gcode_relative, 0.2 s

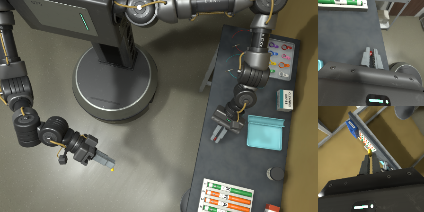R 548 261 126, 25 87 -42, -49 -26 -83, 9. L 364 602 17, 66 -22 -71, -31 -95 0, 9. Camera 568 431 1085, -25 -6 -97, -23 97 0

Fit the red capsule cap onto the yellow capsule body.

T1 G91 G1 X0.0 Y0.0 Z0.0 A0.0 B0.0 C0.0 S6.5
T2 G91 G1 X0.4 Y0.3 Z-0.1 A0.0 B0.0 C0.0 S6.2
